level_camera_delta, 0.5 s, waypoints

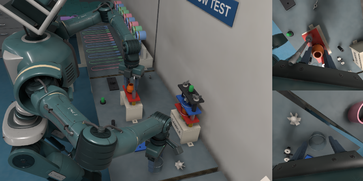R 98 752 580, 0 100 0, -49 0 -87, 74. L -7 637 919, -1 100 0, 91 1 -42, 39. Base. Camera 790, 2 58 81, 100 -3 0

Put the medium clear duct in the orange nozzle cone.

R500500500500500500477 L500510499500500500495 B500500500
